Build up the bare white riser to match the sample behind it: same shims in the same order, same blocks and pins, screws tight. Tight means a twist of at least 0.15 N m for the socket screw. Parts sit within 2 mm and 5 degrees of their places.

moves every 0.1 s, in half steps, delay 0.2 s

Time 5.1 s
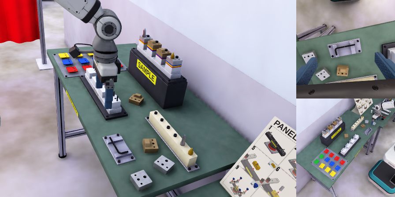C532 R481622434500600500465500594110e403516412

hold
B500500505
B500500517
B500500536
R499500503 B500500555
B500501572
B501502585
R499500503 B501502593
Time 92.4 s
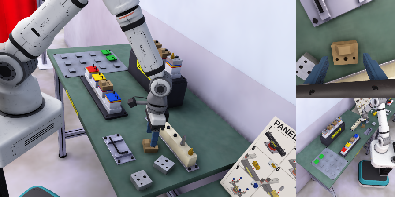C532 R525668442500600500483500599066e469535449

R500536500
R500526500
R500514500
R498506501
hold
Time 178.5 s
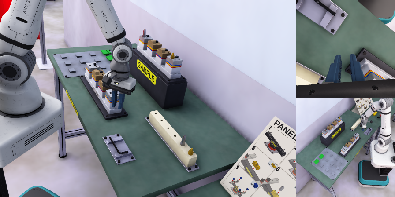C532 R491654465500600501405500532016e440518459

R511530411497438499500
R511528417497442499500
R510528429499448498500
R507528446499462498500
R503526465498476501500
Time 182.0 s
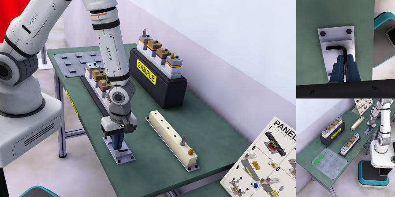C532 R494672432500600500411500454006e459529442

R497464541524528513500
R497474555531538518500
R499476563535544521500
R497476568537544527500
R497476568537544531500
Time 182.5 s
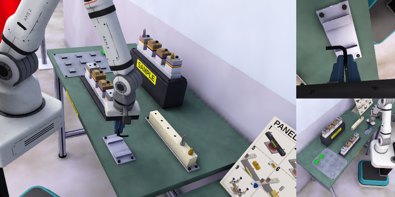C532 R494661442492598521403497478006e452524443

R497476568536544534500
R496474566535542536500
R496474566532540540500
R498474565531538543500
R498472565531534547500
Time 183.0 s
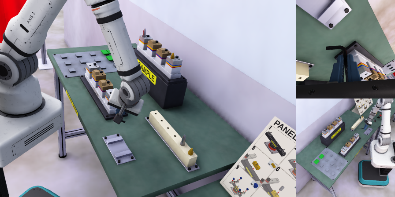C532 R493654461481580556406469513006e457527441

R498472565530530550500
R498472565529528551500
R497472563528526553500
R496470562527522556500
R498470561527518556500
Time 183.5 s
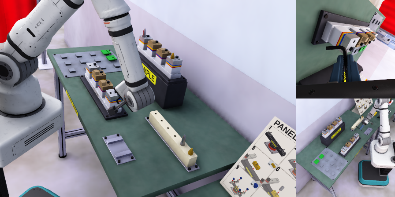C532 R493646478472550582435427523006e466534441

R500470560527514556500
R500470555524512555500
R500476547521508548500
R499488536518504538500
R499504525512502525500
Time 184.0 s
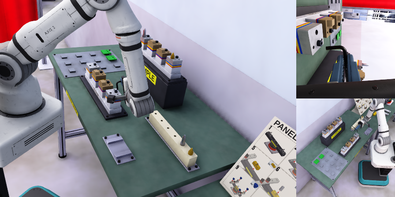C532 R493638494468513594484402508006e477543445

R499522512506500513500
R500528504
R500522500
R500512500
hold
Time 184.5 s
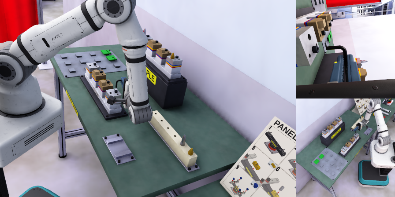C532 R493641499468500595500400500006e485552447

hold
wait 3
R499504498
R499508498
R500510500
R500508500
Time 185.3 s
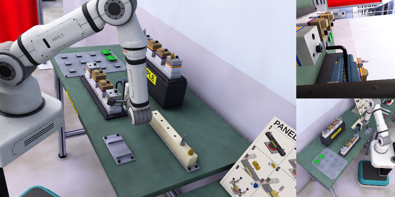C532 R493643499468500595500400500006e486553447

R500506500
R500506500
R500504500
R500504500
hold
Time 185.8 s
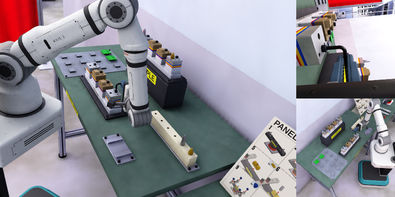C532 R493645499468500595500400500006e487555447

hold
hold
R500500500500500500510
hold
hold
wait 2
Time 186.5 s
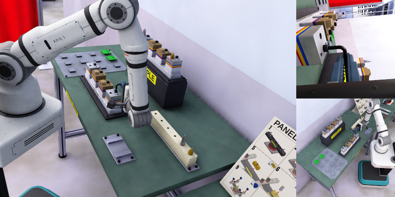C532 R493645499468500595500400500006e487556447

hold
R499500498493500503500
R499500498479500508500
R497500499463500502500
R496502502448496489500
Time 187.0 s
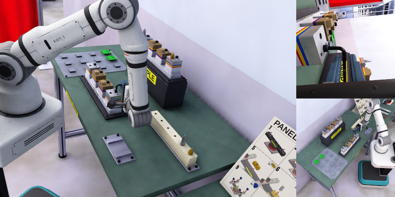C532 R493645499468502595501400502016e487555447

R496504500438494481500
R496504497432494477500
R498504496430494474500
R499504498430494474500
R499502498429494476500
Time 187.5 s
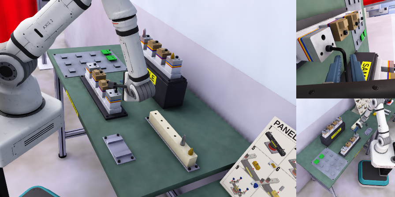C532 R492646499468550581491414550016e468535453

R498502496429492476500
R500502496433494476500
R503500496438494477500
R504500498447496481500
R502500499460498486500
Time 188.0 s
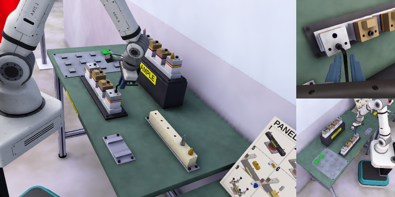C532 R492647498482594530473466590016e445521466

R501500497475498490500
R501500497488498494500
R499500498496500500484
hold
hold
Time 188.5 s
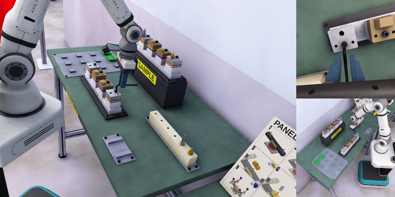C532 R492647498493600498468500595016e440520472

hold
hold
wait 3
R498482501
R496464506
R488458521
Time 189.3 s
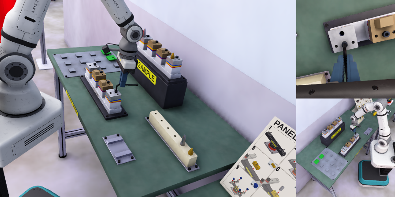C532 R492647498493600497468500595005e440520472

R479468543
R466484574501500497500
R454498598
R445504608503500496500
R443504613503500496500
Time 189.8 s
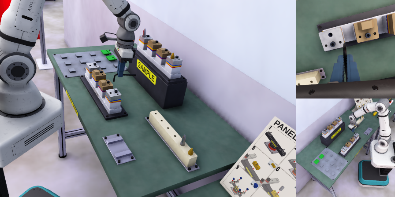C532 R488639507493600497468500595005e433518473

R443504613
R443506613504500498500
R445506613503500496500
R446508605
R458514584502500499500
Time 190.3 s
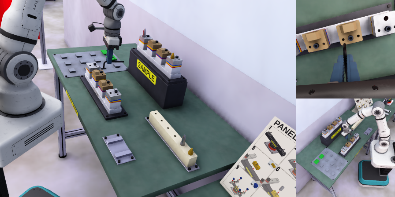C532 R473640538497600498468501595005e430520486

R471518560
R484514532
R494512512502500499500
R499506503
hold
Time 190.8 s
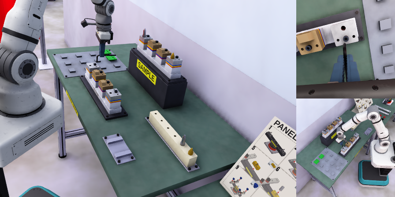C532 R463644558498600499468501595005e429524498

R500500500
hold
hold
R492502497500502500500
R486504493
R488506494
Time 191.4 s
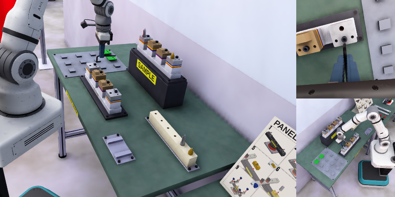C532 R463645558498600499468500595005e429525498

R496506497
R500506500
R500504500
R500504500
R500506500
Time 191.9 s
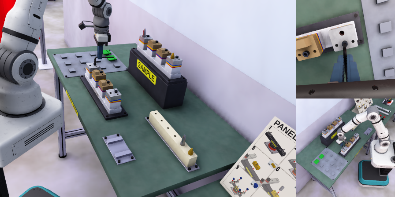C532 R461646557498600499469500595005e428525498

hold
R500502500500502500500
R501500497500514500500
R502500495500528500500
R501500493500540500500
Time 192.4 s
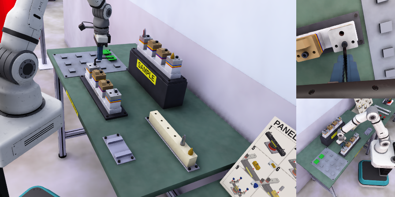C532 R461647557498600499471500596005e428525499

R502500490500548500500
R501500488500552500500
R499500489500552500500
R499500489498548501500
R499500489498538501500
